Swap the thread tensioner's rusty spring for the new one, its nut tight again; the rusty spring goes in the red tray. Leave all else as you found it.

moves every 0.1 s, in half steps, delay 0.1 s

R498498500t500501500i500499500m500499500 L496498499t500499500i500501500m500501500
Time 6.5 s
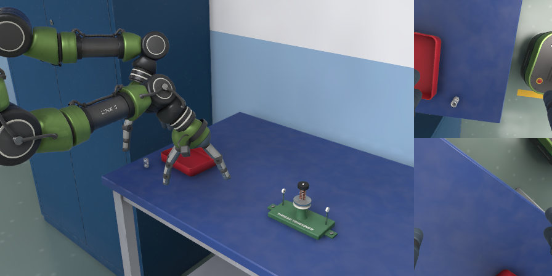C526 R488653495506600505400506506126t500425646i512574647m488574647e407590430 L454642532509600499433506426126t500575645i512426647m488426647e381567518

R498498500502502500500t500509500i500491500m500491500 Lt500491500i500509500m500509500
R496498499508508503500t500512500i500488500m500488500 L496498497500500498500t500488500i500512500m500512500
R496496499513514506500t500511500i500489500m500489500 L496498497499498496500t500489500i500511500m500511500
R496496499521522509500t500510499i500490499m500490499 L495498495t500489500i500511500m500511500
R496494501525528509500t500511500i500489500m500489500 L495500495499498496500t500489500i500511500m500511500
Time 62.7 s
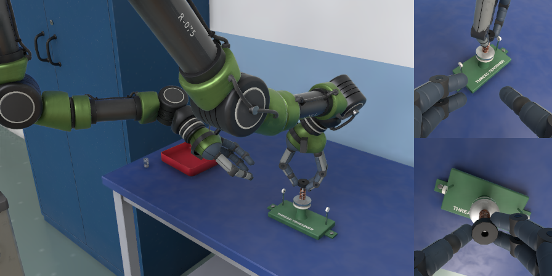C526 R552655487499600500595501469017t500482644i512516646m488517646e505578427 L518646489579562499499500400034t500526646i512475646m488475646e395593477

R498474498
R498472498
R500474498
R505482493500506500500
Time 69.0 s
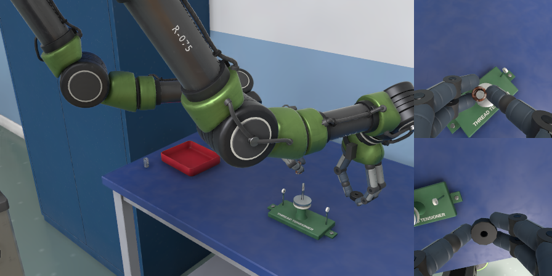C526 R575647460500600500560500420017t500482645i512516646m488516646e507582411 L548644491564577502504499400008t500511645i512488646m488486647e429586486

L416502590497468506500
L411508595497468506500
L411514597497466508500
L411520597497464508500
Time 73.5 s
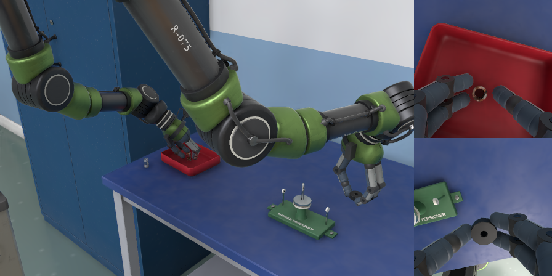C526 R575647460500600500560500420017t500482645i512516646m488516646e507582411 L480676568530587538579500439025t500521646i512480646m488478647e405592492

hold
hold
L498482500
L498464500
L496436497
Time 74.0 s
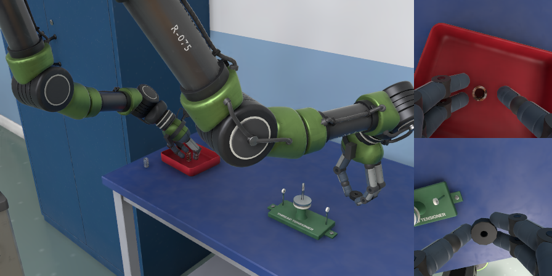C526 R575647460500600500560500420017t500482645i512516646m488516646e507582411 L480676568530587538579500439029t500524646i512477646m488478647e405592492

L488420496502498500500
L463424487504488499500
L434444477508474497500t500502500i500498501m500497500
L413470470511462495500
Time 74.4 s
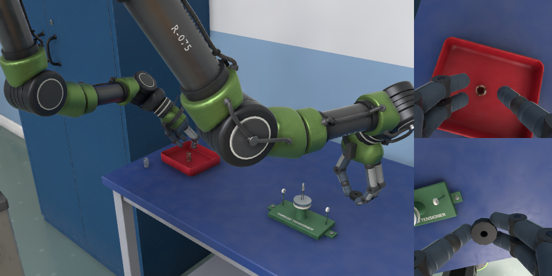C526 R575647460500600500560500420017t500482645i512516646m488516646e507582411 L478664567529587539580500440029t500524646i512477646m488478647e401593486

L403488467513456494500
L399504469515456494500i500499500
L399516469515456494500
L407528472513462496500
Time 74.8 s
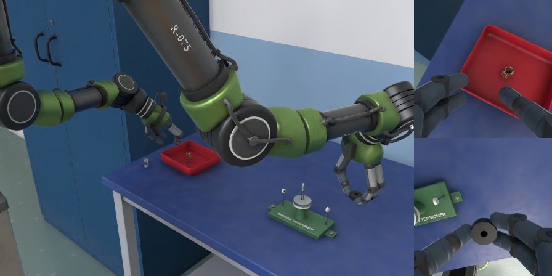C526 R575647460500600500560500420017t500482645i512516646m488516646e507582411 L463661563522583551591501459034t500526646i512476647m488475647e391593470

L417534473511470495500
L434532479508480497500
L450526483504486499500
L471514490
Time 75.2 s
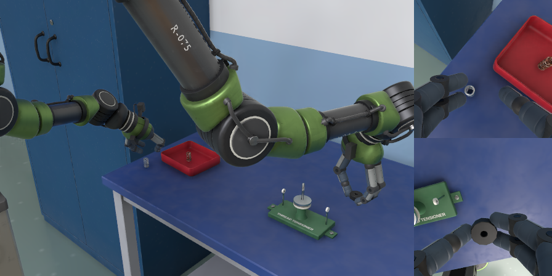C526 R575647460500600500560500420017t500482645i512516646m488516646e507582411 L449666559514579559597500477034t500526646i512475647m488475647e385591459

L484506496
hold
hold
hold
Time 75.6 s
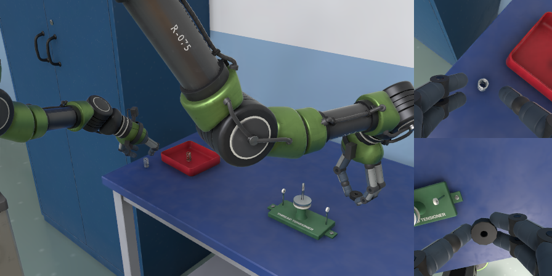C526 R575647460500600500560500420017t500482645i512516646m488516646e507582411 L445668558512579560598500481034t500526646i512475647m488475647e384591457

L502514502
Ri500493498m500493498 L505530507502498500500
L507540511
L506542515
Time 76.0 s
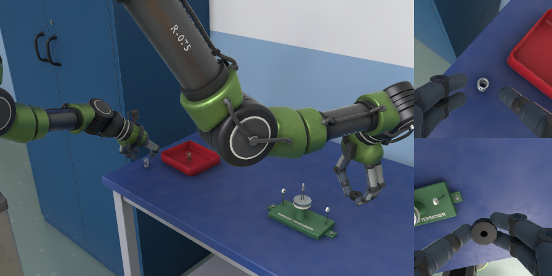C526 R575647460500600500560500420017t500482645i512516646m488516646e507582411 L446671558511579561598500481034t500526646i512475647m488475647e385591458

L504538515
L502534514
L501522510
hold
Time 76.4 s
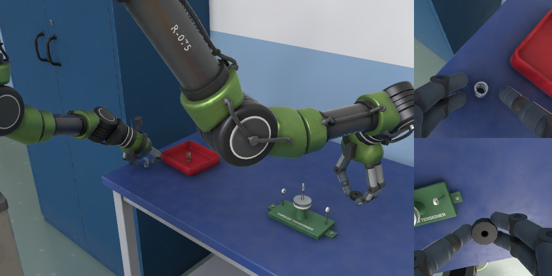C526 R575647460500600500560500420017t500482645i512516646m488517646e507582411 L447677561511579561598501481034t500526646i512475647m488475647e387592463

hold
hold
hold
L500498500498502498500t500498499i500502499m500502499
Lt500495499i500504499m500504499
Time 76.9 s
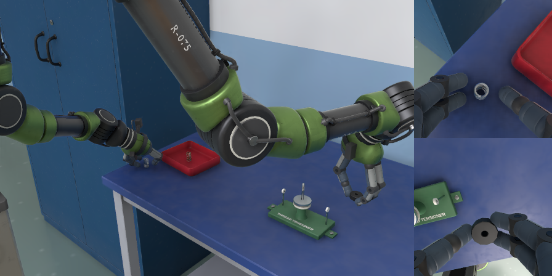C526 R575647460500600500560500420017t500482645i512516646m488517646e507582411 L447678561511579561598501481034t500526646i512475647m488475647e388592464

Lt500494500i500505500m500506500
hold
Lt500496500i500504500m500504500
Lt500495500i500505500m500505500
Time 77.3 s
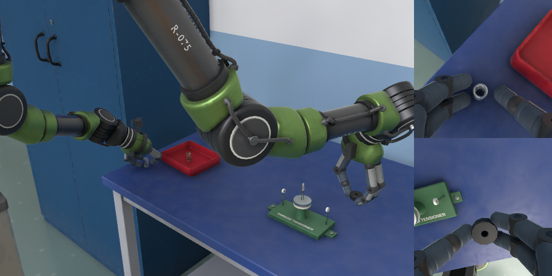C526 R575647460500600500560500420017t500482645i512516646m488517646e507582411 L447678561512579560598500481023t500520646i512480647m488480647e388592464

Lt500495500i500505500m500505500
Lt500495500i500504500m500505500
Lt500495500i500505500m500505500
Lt500495500i500505500m500505500
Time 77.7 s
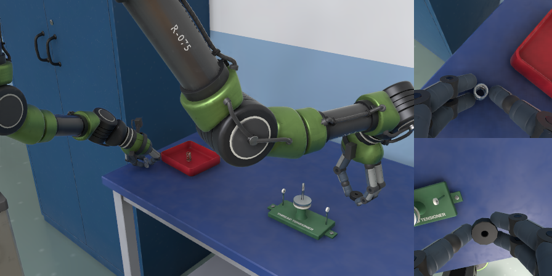C526 R575647460500600500560500420017t500482645i512516646m488517646e507582411 L447678561512579560598499481012t500514645i512485646m488485647e388592464

Lt500499500i500505500
Lt500497499i500501499m500502499
Lt500495497i500502498m500503498
hold
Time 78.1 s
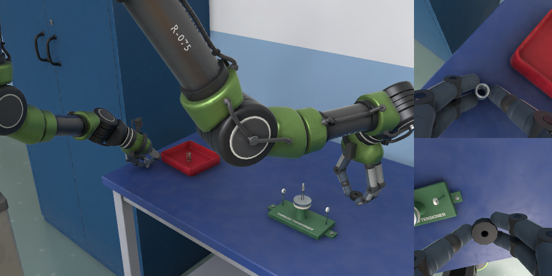C526 R575647460500600500560500420017t500482645i512516646m488517646e507582411 L447678561512579560598499481009t500514646i512487647m488488647e388592464

Lt500494498i500504499m500504499
L498498500
L498494500
L498488498
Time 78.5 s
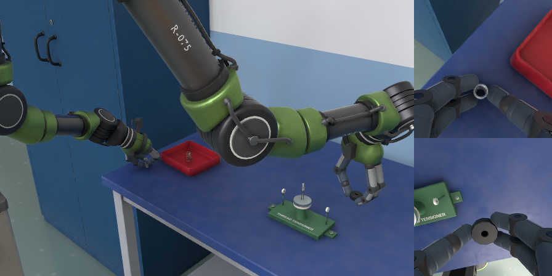C526 R575647460500600500560500420017t500482645i512516646m488517646e507582411 L447678561512579560598499481008t500512645i512487647m488487647e388592464

L498478498
L498470498
L498466500
L498468500
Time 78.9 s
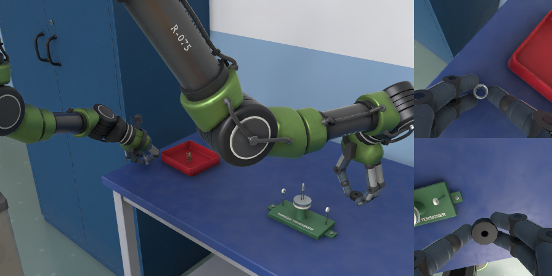C526 R575647460500600500560500420017t500482645i512516646m488517646e507582411 L447674561512579560598499481008t500512645i512487647m488487647e387592463

L498476500
hold
hold
hold
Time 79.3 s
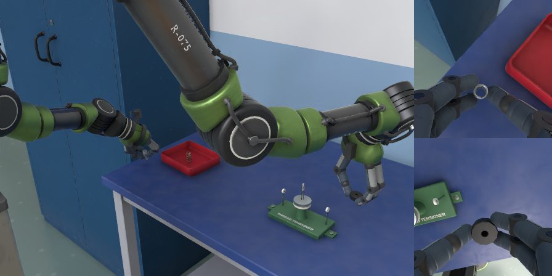C526 R575647460500600500560500420017t500482645i512516646m488517646e507582411 L447671561512579560598500481008t500512645i512487647m488487647e386592461

hold
L505490495500502500500
L514482488500506500500
L534480474500514500500
L554486459500522502500
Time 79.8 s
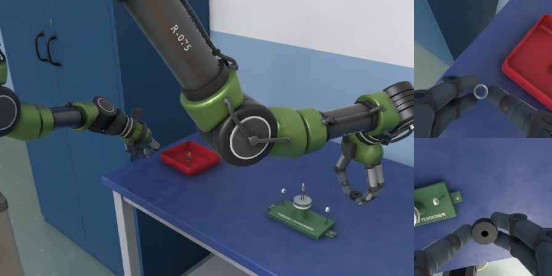C526 R575647460500600500560500420017t500482645i512516646m488517646e507582411 L449669560513579560598500479008t500512645i512487647m488487647e386592461

L576492443500530502500
L592496431500536502500
L603494425500540502500
L607490421500544502500
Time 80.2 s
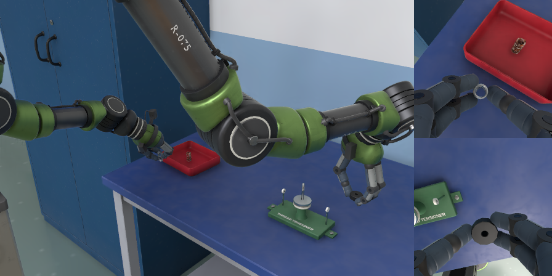C526 R575647460500600500560500420017t500482645i512516646m488517646e507582411 L461668551522579557593501463008t500512645i512487647m488487647e384592462

L607484421498546502500
L605478423498546502500
L603468425498546502500
L603462425498548502500
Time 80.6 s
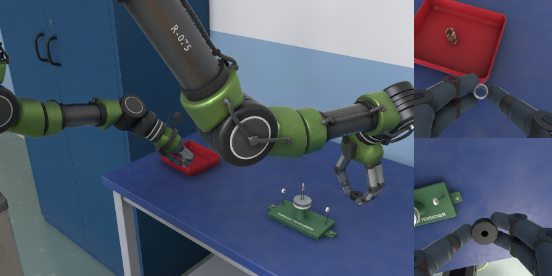C526 R575647460500600500560500420017t500482645i512516646m488517646e507582411 L480665538534580550581502441008t500512645i512487647m488487647e384592467

L600456426498548502500
L600450428498548502500
L598450428498548502500
L598450428500548502500
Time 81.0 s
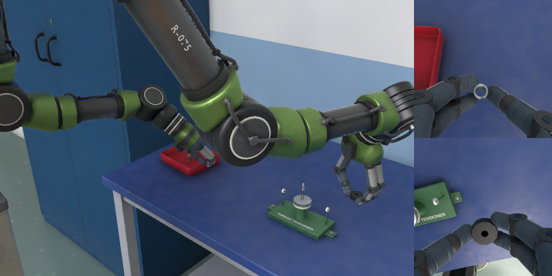C526 R575647460500600500560500420017t500482645i512516646m488517646e507582411 L497658526545581538562503421008t500512645i512487647m488487647e389593473

L598456428500548502500
L600460428500548502500
L602466427498546502500
L605470425497542504500
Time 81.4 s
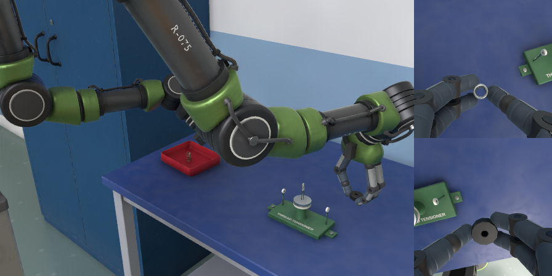C526 R575647460500600500560500420017t500482645i512516646m488517646e507582411 L514651514552581525538504408008t500512645i512487647m488487647e399593479

L607476423498538502500
L607480423498534502500t500496499i500505498m500505498
L607488423498530502500
L602492427500528502500
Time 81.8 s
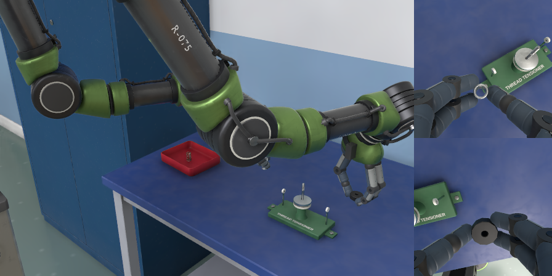C526 R575647460500600500560500420017t500482645i512516646m488517646e507582411 L532648501555582513518504402008t500512646i512487646m488488647e414591483

L591496433500526502500
L576496443500522500500
L556498457498518500500
L540498469498512500500
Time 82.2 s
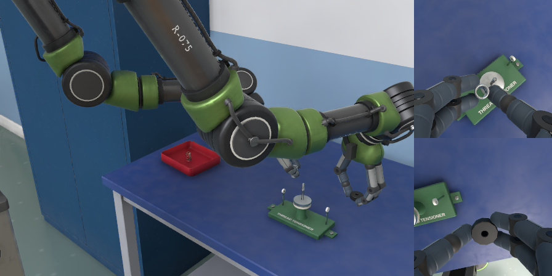C526 R575647460500600500560500420017t500482645i512516646m488517646e507582411 L548648490556583505503504400008t500513646i512488646m488488646e431585485

hold
L507498493
hold
hold
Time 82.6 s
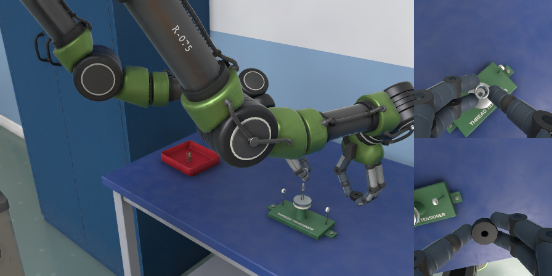C526 R575647460500600500560500420017t500482645i512516646m488517646e507582411 L552648487556583502499503400008t500513646i512488646m488488646e437582486

Lt500495498i500503499
L498498500
hold
L498498502496500499500
L496498501494500501500
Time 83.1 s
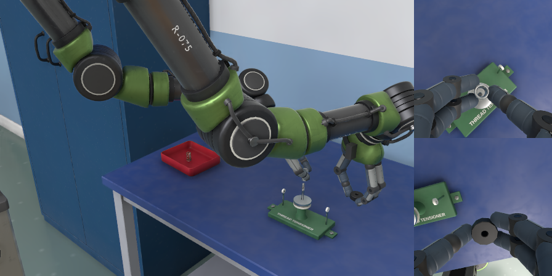C526 R575647460500600500560500420017t500482645i512516646m488517646e507582411 L552648487556583502499503400007t500512646i512488646m488488646e438582486

L496498503492500501500
L496502503494500501500m500503499
L496506501t500496499i500502500
L496510501
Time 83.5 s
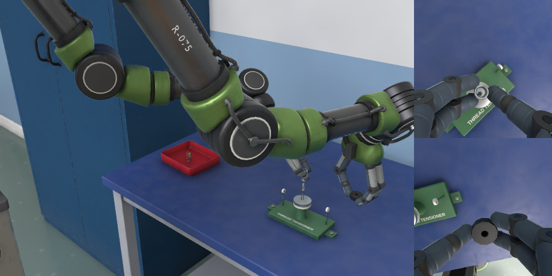C526 R575647460500600500560500420017t500482645i512516646m488517646e507582411 L551648487555584499499499400007t500512646i512488646m488488647e438582486

L496512499
L498512500i500503499
L498512500
L496514499
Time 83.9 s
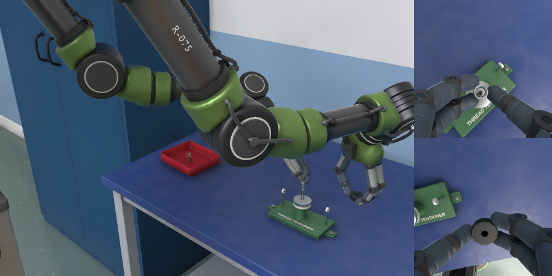C526 R575647460500600500560500420017t500482645i512516646m488517646e507582411 L552650487555584499500499400007t500512646i512487647m488488647e439582487

L496514501
L496514501
L496512501
L498512500
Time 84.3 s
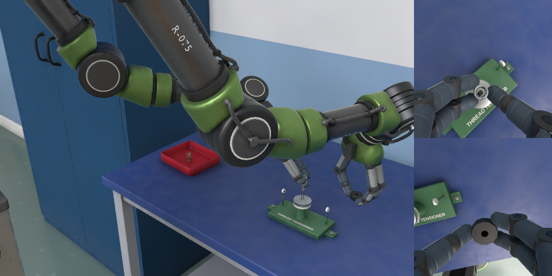C526 R575647460500600500560500420017t500482645i512516646m488517646e507582411 L551653487555584499499499400007t500512646i512488647m488488647e440581487

L496512499
L498514500
L498512500
L498512500
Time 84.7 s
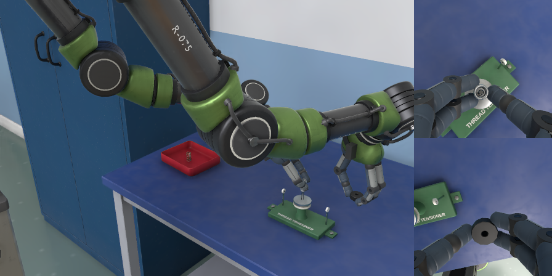C526 R575647460500600500560500420017t500482645i512516646m488517646e507582411 L551655487555584499499499400007t500512646i512488647m488488647e441581487

L496512499
L496514499
L496514499
Ri500491497m500491497 L496512501
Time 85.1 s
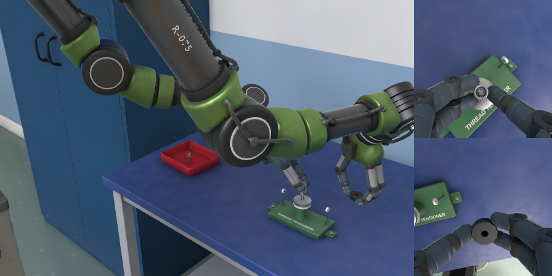C526 R575647460500600500560500420017t500482645i512516646m488517646e507582411 L551658487555584499499499400007t500512646i512488647m488488647e442580487

L496512501
L498512502
L498512500
hold
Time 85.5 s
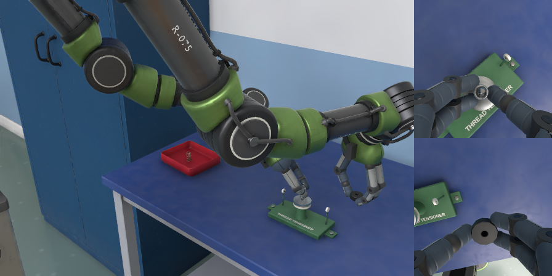C526 R575647460500600500560500420017t500482645i512516646m488517646e507582411 L551660487555584499499499400007t500512646i512488647m488488647e443579488

L496502499
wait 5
L496498501
hold
hold
hold
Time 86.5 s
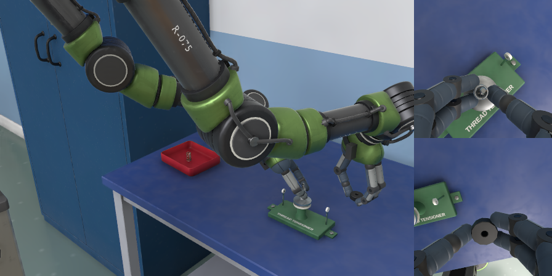C526 R575647460500600500560500420017t500482645i512516646m488517646e507582411 L551661487555584499499499400007t500512646i512488647m488488647e444579488

Li500502499m500502499
Lt500498500i500501500m500501500
Lt500501500i500499500m500499500
Lt500502500i500498500m500498500
Lt500503500i500497500m500497500
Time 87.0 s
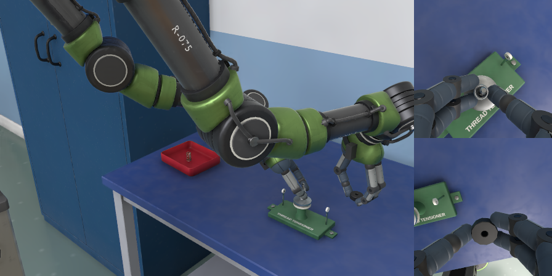C526 R575647460500600500560500420017t500482645i512516646m488517646e507582411 L551661487555584499499499400008t500513646i512487647m488487647e444579488

Lt500504500i500496500m500496500
Lt500510500i500491500m500491500
Lt500511499i500490500m500490500
hold
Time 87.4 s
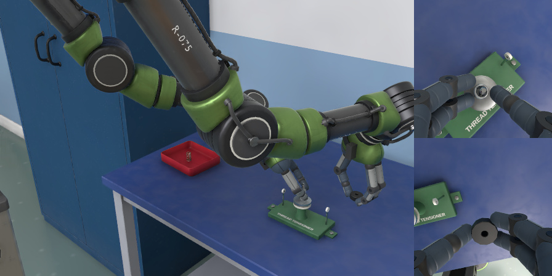C526 R575647460500600500560500420017t500482645i512516646m488517646e507582411 L551661487555584499499499400018t500518646i512483647m488483647e444579488

Li500496500
hold
hold
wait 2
L480492499499500496500
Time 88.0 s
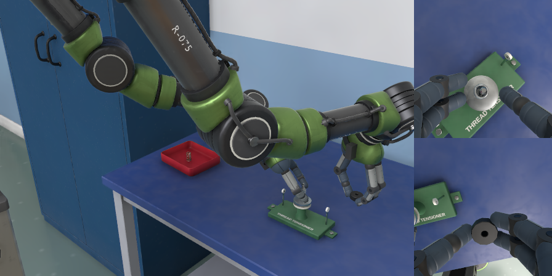C526 R575647460500600500560500420017t500482645i512516646m488517646e507582411 L551661487555584499499499400034t500526645i512475647m488475647e444579488

R496498501 L460486501499500492500
R489498509500494500500 L434482499500500488500
R481500520500488500500 L413476501500500482500
R469500534500478500500 L393472500501500476500
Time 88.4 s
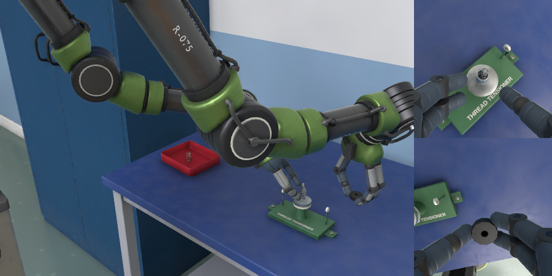C526 R574647461500600500561500421017t500482645i512516646m488517646e507582411 L545659487558581499499499400034t500526645i512475647m488475647e435583487

R460502545500470500500 L379468502502500468500
R450504556500462500500 L376468504502500466500
R446506561500458500500 L383470503502500466500
R445506567500456500500 L405476502502500472500
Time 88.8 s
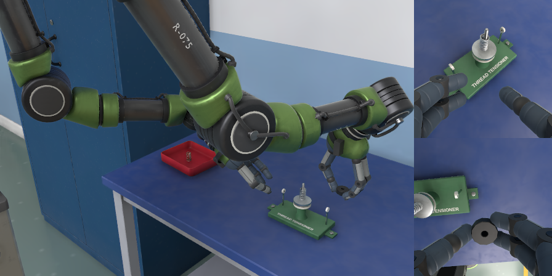C526 R568648468500600500574500433017t500482645i512516646m488517646e506581414 L526654488571570499499500400034t500526645i512475647m488475647e410592481

R445506567500454500500 L431484501501500478500
R447504564500456500500 L462490501
R450506558500460500500
R455506549500468500500
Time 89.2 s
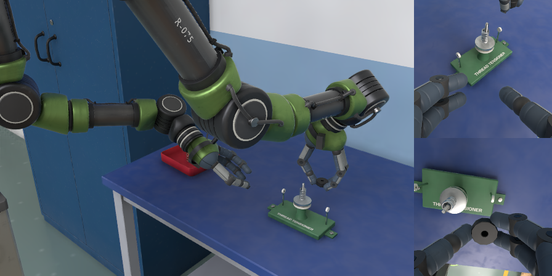C526 R559649479500600500589500454017t500482645i512516646m488517646e506580420 L516651488579562499499500400034t500526645i512475647m488475647e395593477

R462506541502476500500
R468506532502484500500 L496498497
R471506524500488500500 L496498497
hold
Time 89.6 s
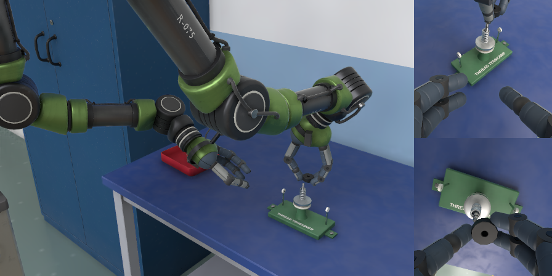C526 R554650486500600500594500466017t500482645i512516646m488517646e505578425 L515651488579562499499500400034t500526645i512475647m488475647e394593476

hold
hold
R498498500
hold
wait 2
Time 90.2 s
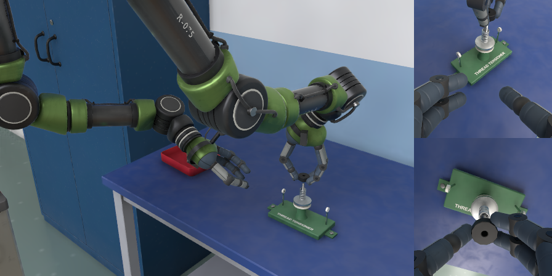C526 R552651488500600500595500468017t500482645i512516646m488517646e505578426 L515651488579562499499500400034t500526645i512475647m488475647e394593476

hold
hold
L500500498
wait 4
R498502500
R500506498
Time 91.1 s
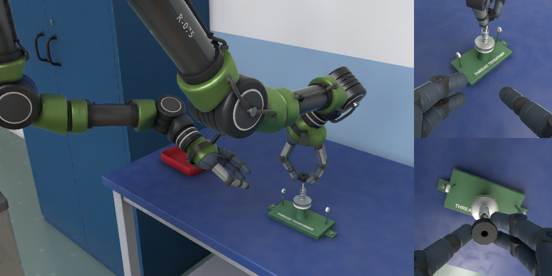C526 R552651488500600500595500468017t500482645i512516646m488517646e505578426 L516651488579562499499500400034t500526645i512475647m488475647e394593476

R500510498
R500512498
R498512498
R498512498
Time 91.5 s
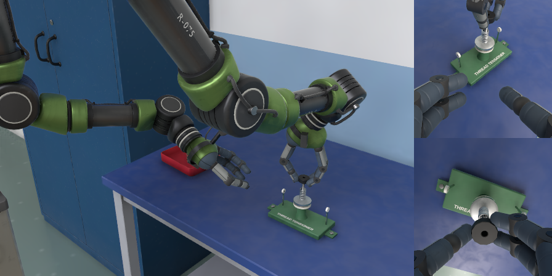C526 R552652488500600500595500468017t500482645i512516646m488517646e505578427 L516651488579562499499500400034t500526645i512475647m488475647e394593476

R498512500
R498514500
R498514500
hold
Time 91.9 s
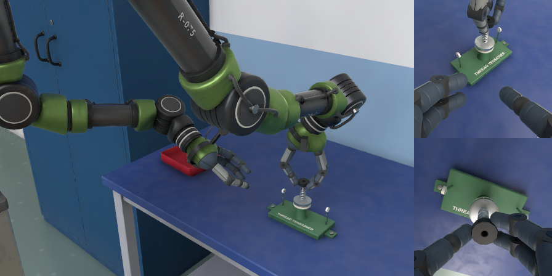C526 R552655488500600500595500468017t500482645i512516646m488517646e506577427 L516651488579562499499500400034t500526645i512475647m488475647e394593476

hold
hold
R498500500502508500500
R498500500502524500500
